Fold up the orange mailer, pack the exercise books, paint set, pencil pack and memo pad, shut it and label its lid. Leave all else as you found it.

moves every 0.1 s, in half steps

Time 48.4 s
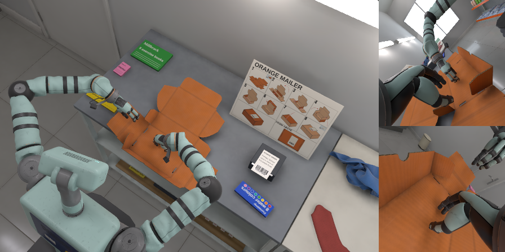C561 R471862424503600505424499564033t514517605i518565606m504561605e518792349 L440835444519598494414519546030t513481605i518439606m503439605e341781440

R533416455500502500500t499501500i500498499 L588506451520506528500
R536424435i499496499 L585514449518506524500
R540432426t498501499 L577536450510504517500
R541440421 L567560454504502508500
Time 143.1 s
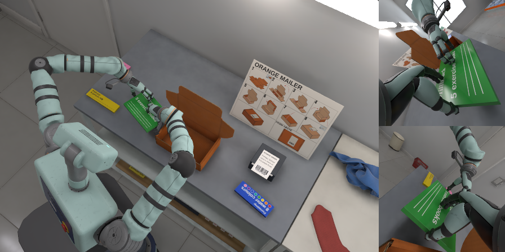C561 R462843450489599512438484577066t513499605i518578605m504579605e495771363 L448842477516599494408517536067t513500605i518421606m503421605e352785471

B502490504
B502490504
B502490505
B502490505
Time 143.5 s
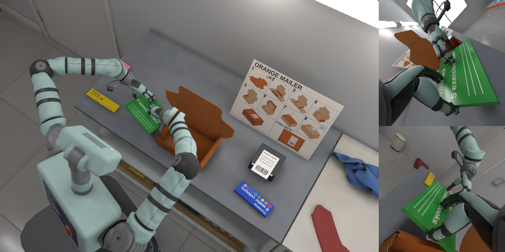C561 R464842448489599512437484576066t513499605i518578605m504579605e498771361 L449842474516599494408517535067t513501605i518421606m503421605e353785468

B502491504
B502491504
B502491504
B502492504
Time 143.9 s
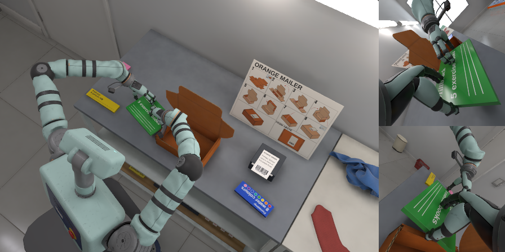C561 R466842446489599512436484575066t513499605i518578605m504579605e501771360 L451842473516599494407517534067t513501605i518421606m503421605e355785465

B502493503
B501493503
Rt501519499 B501493503
B502494503
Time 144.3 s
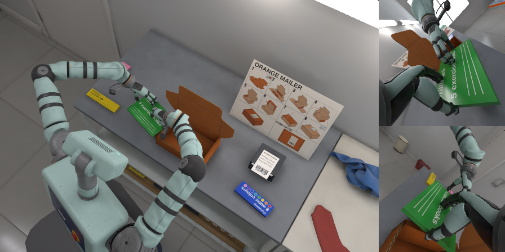C561 R467842445489599512435484575066t513499605i518578605m504579605e503771359 L452842471516599494407517533067t513501605i518421606m503421605e356785462

L504494491 B502494503
B501494503
Rt501519500 B501495502
B501496502
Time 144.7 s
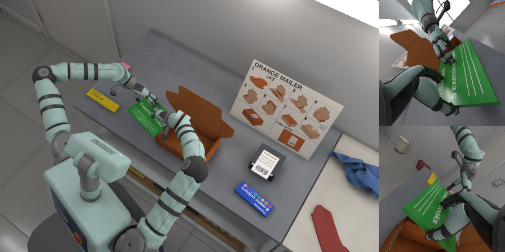C561 R469842444489599512435484574066t513500604i518578605m504579605e505771358 L453842470516599495407517532067t513501604i518421606m503421605e357785460

Lt508482500 B500497502
B500497501
B501497501
hold
